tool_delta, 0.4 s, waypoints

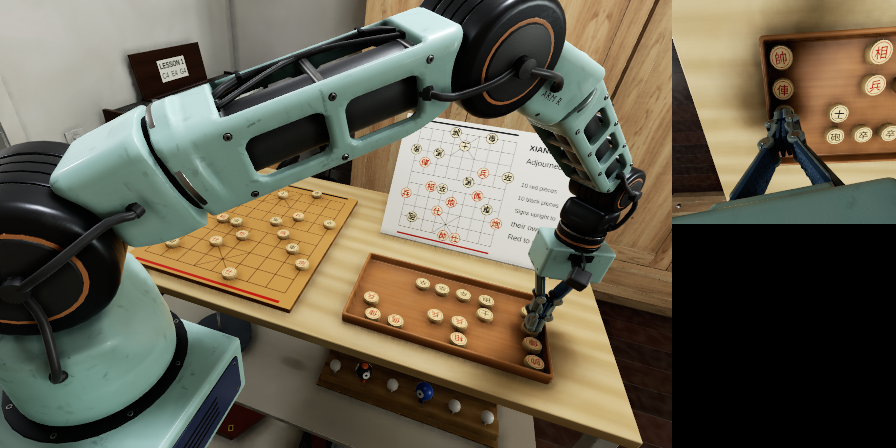R 392 500 467, 0 100 0, -99 0 13, 0. Base. Camera 1306, 3 55 83, 100 -6 0

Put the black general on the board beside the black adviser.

R498509503500500500501 B500500500
